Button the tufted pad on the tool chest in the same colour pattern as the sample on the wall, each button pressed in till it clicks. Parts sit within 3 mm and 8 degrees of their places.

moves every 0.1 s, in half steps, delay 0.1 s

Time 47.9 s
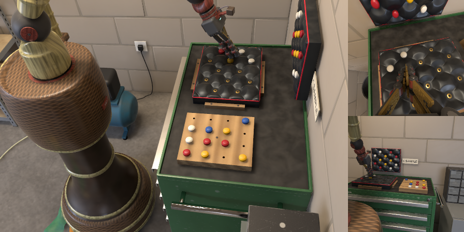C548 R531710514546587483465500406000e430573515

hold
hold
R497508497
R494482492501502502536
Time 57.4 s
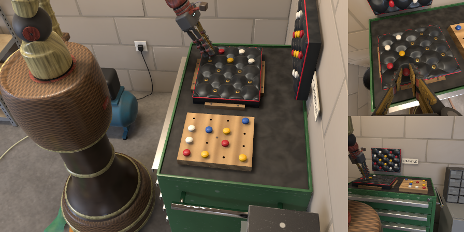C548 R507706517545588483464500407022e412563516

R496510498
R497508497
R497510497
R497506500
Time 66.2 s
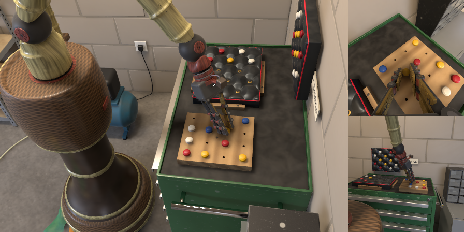C548 R515715428532587461423499436022e428577479

R498466501
R497448503
R499446514500498500500
R504454533500492500500
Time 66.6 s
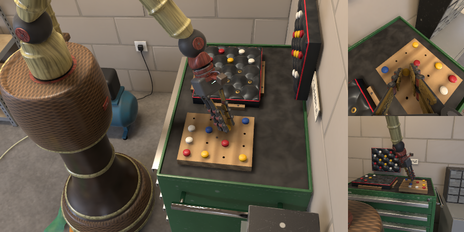C548 R515710428532587462423500436022e426573480

R514466559500486500500
R522476581500484500500
R524486596500482500500
R523494598500480500500
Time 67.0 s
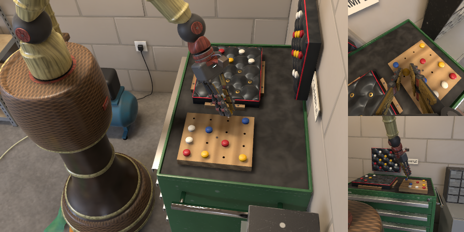C548 R519702442535586464430500429022e423568487

R522496597502480499500
R522496597503480500500
R522498597503480500500
R522498597500480500500
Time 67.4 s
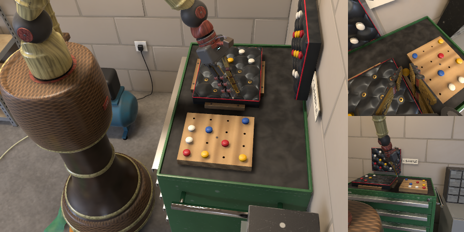C548 R524702460540587469439499420022e424567493

R522500597500480500500
R522500597502480499500
R521504592503480500500
R520506588503480500500
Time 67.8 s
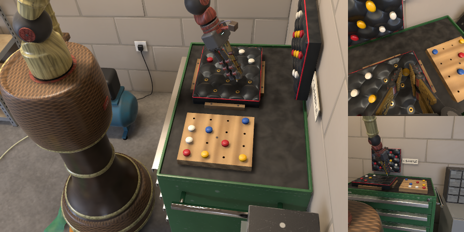C548 R529702481543587475451499413022e425568501

R518508574502482499500
R512508558502486499500
R506506535502490499500
R500500513
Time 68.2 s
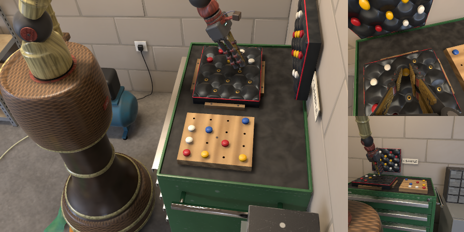C548 R534704497546587481462499407022e428570507

hold
R495498497500500500500
hold
R496500498
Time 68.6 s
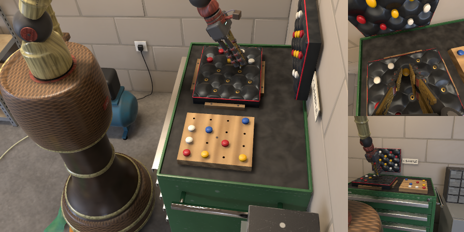C548 R534705499547587482465500406022e428570508

R495506497
R493512495
R495510494
R497508497
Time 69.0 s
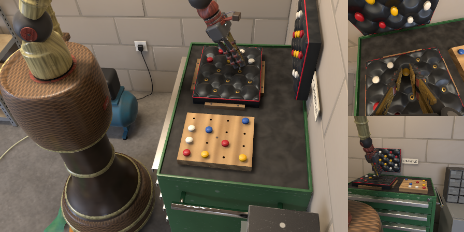C548 R534707499546587482465500406022e429571508

R496510498
R497510500
R497504500
hold
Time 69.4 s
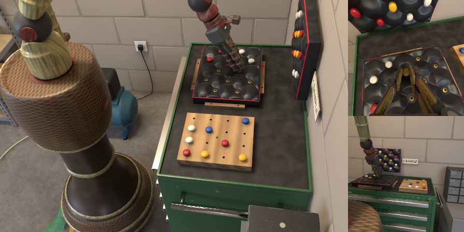C548 R534709498546587482465500407022e430573508

hold
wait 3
R495496497
hold
hold
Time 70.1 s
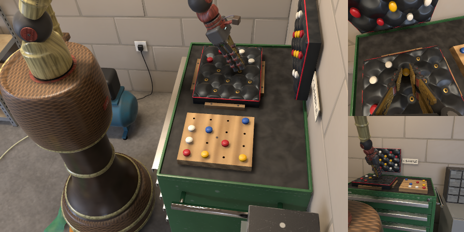C548 R534709498547587482465500406022e430573508

hold
R496508498
R496516498500500500510
R496514498500500500508
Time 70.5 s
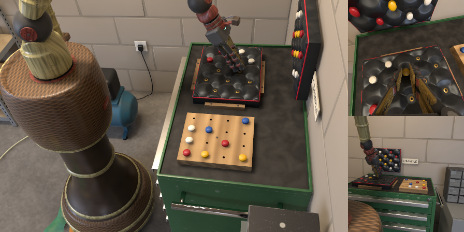C548 R534711498547587482465500406022e430573508

hold
hold
hold
hold
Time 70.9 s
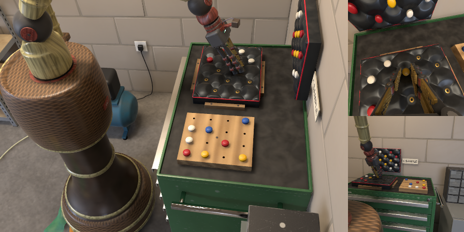C548 R534712498547587482465500406032e431574508

R497494500
R500480500
R504466499500500500484
R512470498
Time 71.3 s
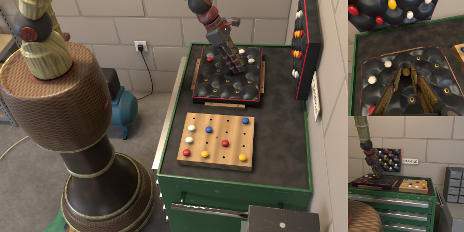C548 R534710498547587482465500406029e431574508

R517486499
R516498500
hold
hold
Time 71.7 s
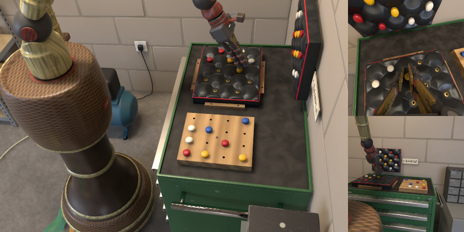C548 R538708498546587482465500407014e432573508

R493494498502500499486
hold
hold
R499498498
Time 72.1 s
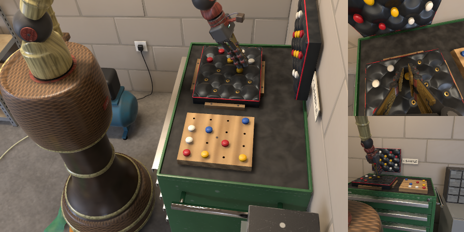C548 R537707498547587483465500407014e431572508

hold
hold
hold
hold
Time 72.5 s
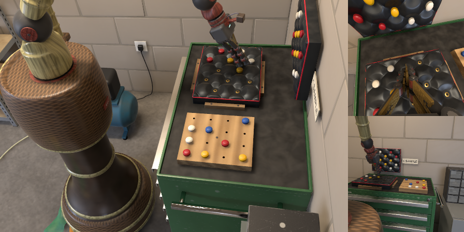C548 R537707498546587483465500407000e432573508

R496498498
R497506497
R499516498
R499522498
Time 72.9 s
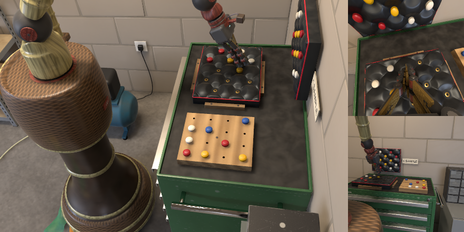C548 R537708498547587483465500407000e432573507

R499524498
R499530498
R499538498
R499540498
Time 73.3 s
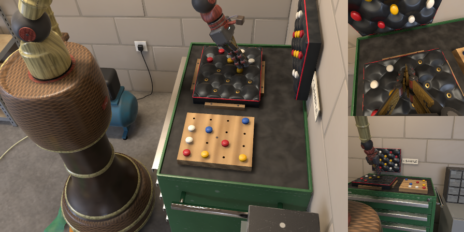C548 R537710498547586482464500407000e434575508

hold
hold
R499508498
R495482494501500502536
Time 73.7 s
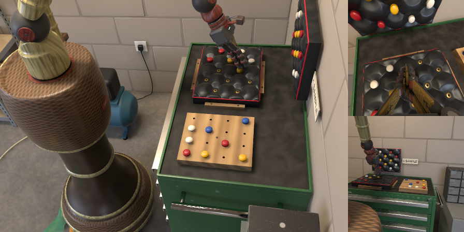C548 R538710498547587482465500406000e434576508

R484470472500504500500
R472462445500510497500
R455466420500516497500
R454472405500520497500
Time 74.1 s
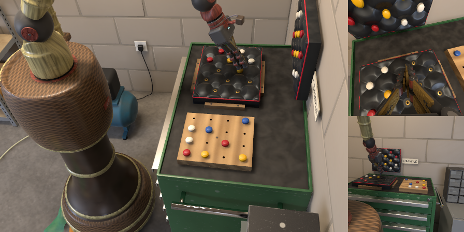C548 R535705491545587480460499408000e430571506

R454486400500520500500
R460494400500520500500
R460498400500520500500
R457498400498520501500
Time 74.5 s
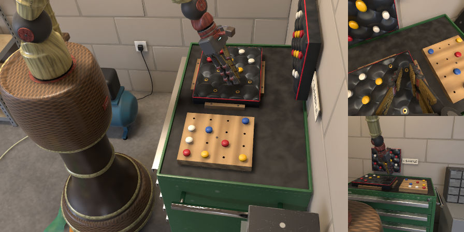C548 R525703471543587474448500415027e424567498

R454494400498520501500
R454496400500522500500
R454498400500522500500
R454498400498520501500
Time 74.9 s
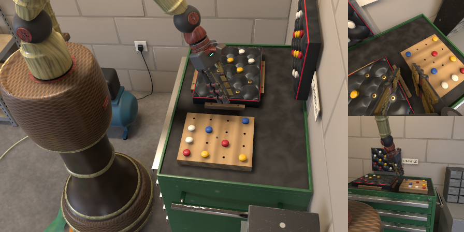C548 R516703450538587469436501424036e421566490

R455500401498520501500
R457504400498520501500
R457508403498520501500
R457510403499520498500
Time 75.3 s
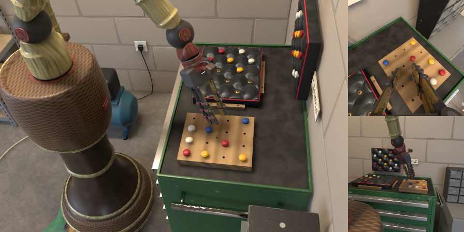C548 R507704429533587463425500433036e419566482

R458510407499522498500
R460508413498520501500
R469506432498516501500
R478506453497512500500
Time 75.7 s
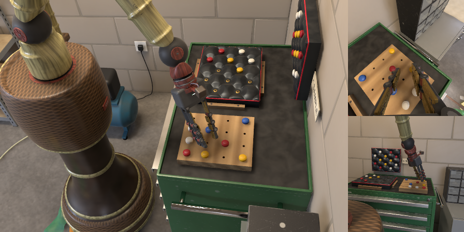C548 R498707410527587459417500445036e418569473

R488502476499508498500
hold
hold
hold
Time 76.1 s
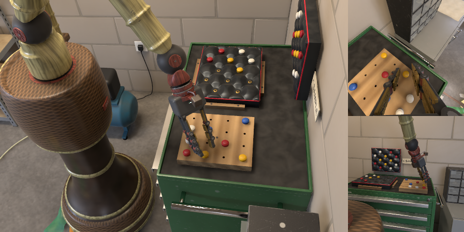C548 R496708406526587458414500448036e417570470

hold
hold
R500496503
hold
R498496504
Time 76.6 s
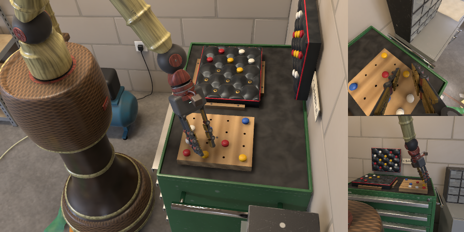C548 R496708406526587458414500448036e418570470

hold
hold
hold
R497512505
R495526507
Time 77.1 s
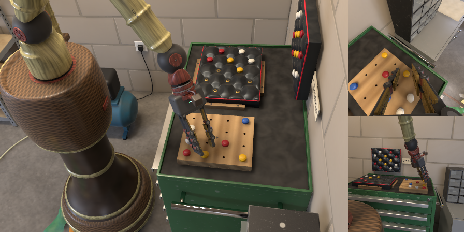C548 R496708406526587458414500448036e418570470

R495530507
R497524503
R497516503
R496510501
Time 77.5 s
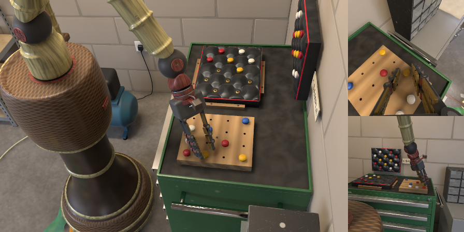C548 R496714407526587458414500448036e420574469

R497502503
hold
hold
R498502501500500500464
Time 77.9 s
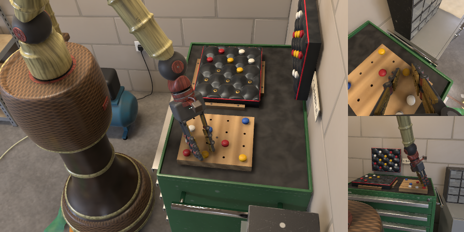C548 R496715407526587458414500448036e420575469

hold
hold
hold
hold
hold
